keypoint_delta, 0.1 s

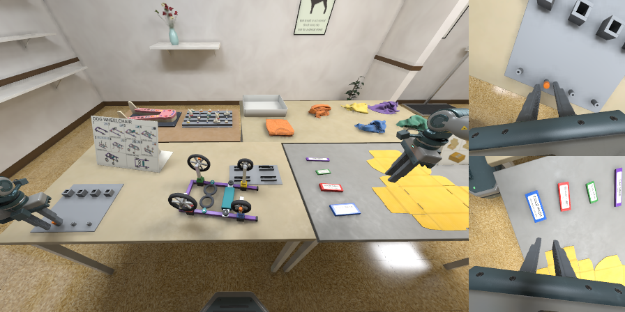R 650 500 416, 0 100 0, 37 0 93, 27. L -787 679 296, 0 100 0, 84 0 55, 30. Base. Head 0 43. Camera 711, 0 68 73, 100 0 0

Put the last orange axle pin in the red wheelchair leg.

R500500500500500500500500500 L500500500475500483525500516 B500500500
